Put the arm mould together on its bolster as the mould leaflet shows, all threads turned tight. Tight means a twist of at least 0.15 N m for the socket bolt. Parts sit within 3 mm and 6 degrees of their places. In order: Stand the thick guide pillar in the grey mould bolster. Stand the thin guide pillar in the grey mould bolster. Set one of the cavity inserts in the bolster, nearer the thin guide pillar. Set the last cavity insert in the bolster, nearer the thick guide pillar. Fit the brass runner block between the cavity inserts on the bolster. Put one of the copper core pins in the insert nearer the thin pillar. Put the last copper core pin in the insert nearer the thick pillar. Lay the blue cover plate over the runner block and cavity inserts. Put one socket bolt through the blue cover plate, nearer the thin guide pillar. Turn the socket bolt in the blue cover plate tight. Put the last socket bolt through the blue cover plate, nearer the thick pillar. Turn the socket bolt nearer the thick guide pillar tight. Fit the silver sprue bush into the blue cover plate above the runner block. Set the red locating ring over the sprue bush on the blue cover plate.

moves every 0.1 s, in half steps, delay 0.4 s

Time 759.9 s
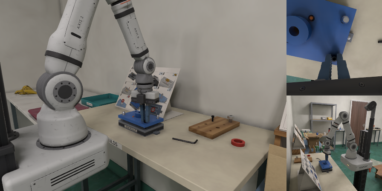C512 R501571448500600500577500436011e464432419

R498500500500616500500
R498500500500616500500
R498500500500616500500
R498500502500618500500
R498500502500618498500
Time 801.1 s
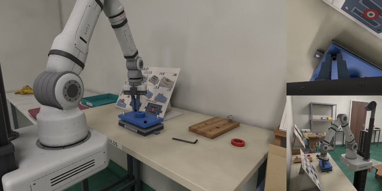C512 R489571490500600500591500459011e461439441

R500500502500618498500
R500500502500618498500
R500500502500616500500
R500500502502616500500
R500500502502616498500
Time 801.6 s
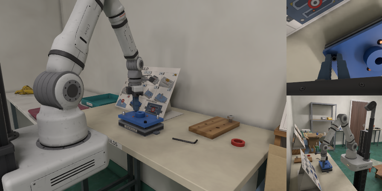C512 R489571490500600500515500401011e461439441

R500500502502616498500
R500500502500616498500
R500500502502616500500
R500500502502616500500
R500500502502610500500
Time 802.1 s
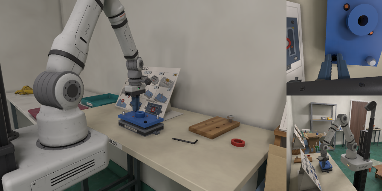C512 R489571490500600500424500435011e461439441

R500500502500572500500
R500500502500530500500
hold
hold
R500500502500500500510
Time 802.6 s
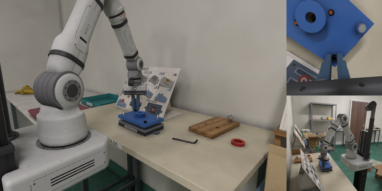C512 R489571490500600500402500518011e461439441

hold
hold
hold
R500500500500492500500
R500500500500452500500
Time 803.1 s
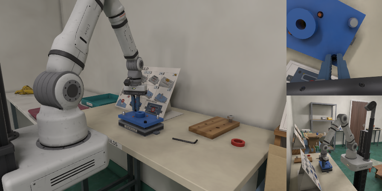C512 R489571491500600500405500531016e461439441

R500500500500408500500
R500498498500380500500
R500498498500376500500
R500500500500376500500
R500500500500376502500
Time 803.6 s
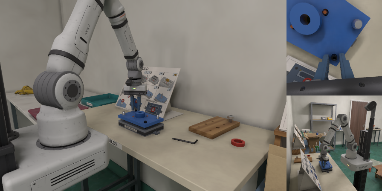C512 R489572491500600500400500501021e461439441

R500500500500374502500
R500500500500374500500
R500500500500376500500
R498500500500376500500
R500498500500376500500
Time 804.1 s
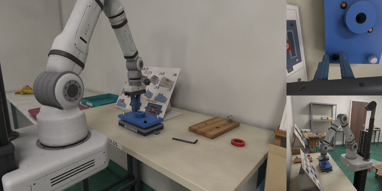C512 R489571491500600500451500413021e461439441

R500500500500374500500
R500500500498374500500
R500500500498376500500
R500498500500376500500
R500498498500376502500
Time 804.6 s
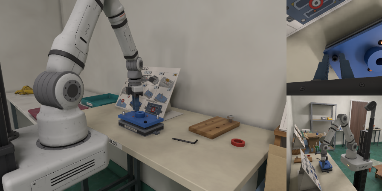C512 R489571491500600500554500416021e461439441

R500500498500376502500
R500500500500376500500
R500500500500374500500
R500500500500374500500
R500500500500376500500
